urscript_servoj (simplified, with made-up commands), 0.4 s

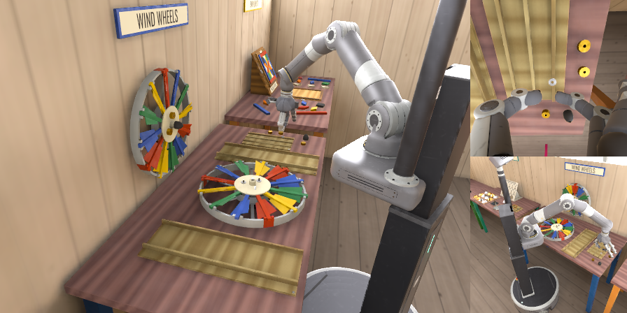R joints 27 51 7 79 -23 59 31, 659 -257 869, -1 0 -100, 41 -91 0, 22, tips 0 -24 157, 30 124 157, 0 21 160, -30 125 157. Torso joints 770. Base. Camera -291 1059 1520, 63 -63 -46, -70 -71 2
servoj([0.4793, 0.8967, 0.1173, 1.3714, -0.3995, 1.0381, 0.5423])
rq_move(218)
set_thumb([0.000, -0.024, 0.157])
set_index([0.030, 0.124, 0.157])
set_middle([0.000, 0.021, 0.160])
set_ring([-0.030, 0.125, 0.157])
set_torso([0.770])
set_base([0.000, 0.000, 0.0000])

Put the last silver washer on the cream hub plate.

servoj([0.4831, 0.9617, 0.1092, 1.3335, -0.3835, 0.9957, 0.5579])
set_middle([0.000, 0.022, 0.160])
set_ring([-0.030, 0.124, 0.157])
set_base([0.000, 0.000, 0.0002])
